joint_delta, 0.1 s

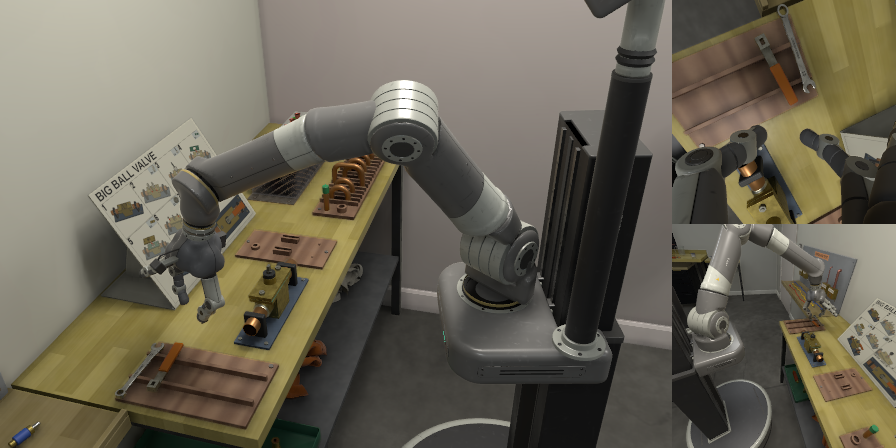R joints -42 33 -52 99 17 59 4, 663 24 130, 22 -3 -98, 73 -65 18, 40, tips 0 -33 176, 30 125 157, 0 30 178, -30 125 157. Torso joints 666. Base. Camera 306 1044 932, 5 -85 -52, -100 -3 -4

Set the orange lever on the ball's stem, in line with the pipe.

R564559582380444590360499t500500500i500500500m500501500r500500500 B500500500
